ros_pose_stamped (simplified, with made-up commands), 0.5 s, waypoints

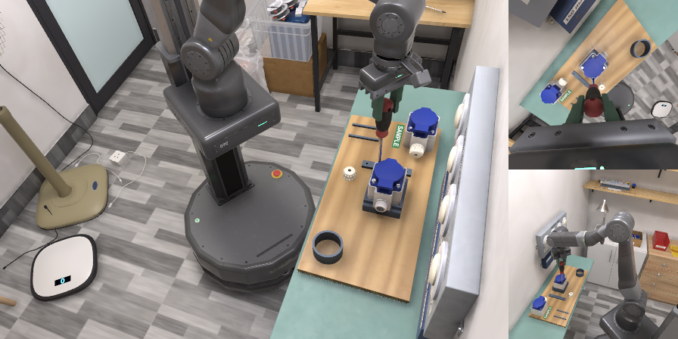R 521 183 1088, 0 0 -100, -7 -100 0, 31. Base. Camera 1000 -320 1750, -60 23 -77, 52 84 -15
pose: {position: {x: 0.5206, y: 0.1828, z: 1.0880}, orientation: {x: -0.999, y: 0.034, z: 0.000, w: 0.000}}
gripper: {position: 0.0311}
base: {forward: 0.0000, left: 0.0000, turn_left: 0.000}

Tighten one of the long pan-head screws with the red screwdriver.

pose: {position: {x: 0.5195, y: 0.1836, z: 1.0840}, orientation: {x: -0.994, y: 0.111, z: -0.001, w: -0.001}}
gripper: {position: 0.0000}
base: {forward: -0.0001, left: 0.0000, turn_left: 0.000}
